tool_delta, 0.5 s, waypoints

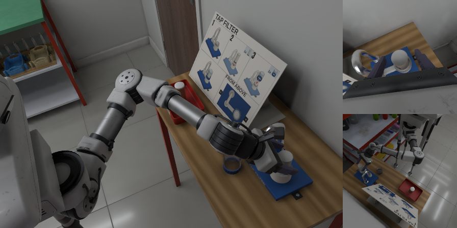R 220 708 460, 74 66 12, 17 0 -99, 78. Camera 840, -10 72 68, 99 14 0

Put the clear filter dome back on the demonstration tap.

R491473439505472474500
